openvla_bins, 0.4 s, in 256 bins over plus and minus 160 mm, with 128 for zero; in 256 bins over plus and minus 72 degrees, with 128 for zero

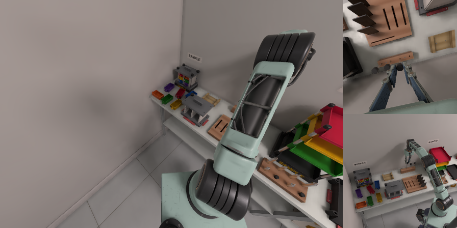R 511 -105 711, 1 63 78, -71 -54 45, 23. Base. Camera 647, 0 -63 -78

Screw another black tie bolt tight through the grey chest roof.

99 99 75 128 128 128 1 128 128 128
